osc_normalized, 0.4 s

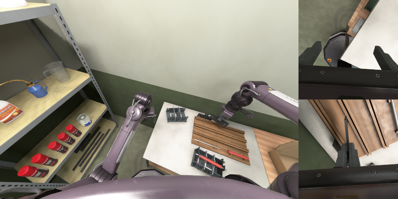R 451 -521 844, 0 0 -100, -64 77 0, 3. L 443 1 883, 0 0 -100, 0 -100 0, 110. Base. Camera 133 -9 1452, 65 -4 -76, -6 -100 0

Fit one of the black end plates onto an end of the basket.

[0.237, 0.371, 0.007, -0.003, 0.006, -0.417, 0.99, 0.000, 0.000, 0.000, 0.000, 0.000, 0.000, -1.00, 0.000, 0.000, 0.000]
